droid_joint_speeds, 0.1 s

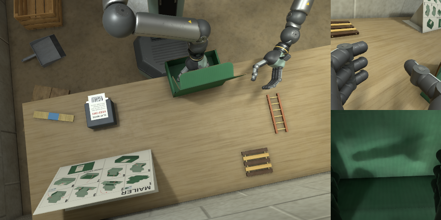R joints 101 8 -113 103 -66 -7 89, 495 18 924, 21 3 -98, -10 99 0, 126, tips 0 -76 145, 23 74 146, 0 74 147, -23 74 147. L joints 67 77 -106 104 20 16 172, 604 280 992, 71 -67 -20, -64 -74 18, 51, tips 0 35 145, 23 -33 147, 0 -33 147, -23 -33 147. Torso joints 771. Base. Camera 846 -193 2009, -19 4 -98, 19 98 0

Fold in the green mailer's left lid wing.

[-0.19, 0.04, 0.11, -0.08, -0.11, -0.14, -0.11, 0.00, 0.000, 0.000, 0.000, 0.000, 0.000, 0.000, 0.000, 0.000, 0.000, 0.000, 0.000, 0.000, -1.47, -0.08, 1.73, -0.06, -0.36, -0.01, -0.09, 0.60, 0.000, 0.000, 0.000, 0.000, 0.000, 0.000, 0.000, 0.000, 0.000, 0.000, 0.000, 0.000, 0.007, 0.000, 0.000, 0.00]
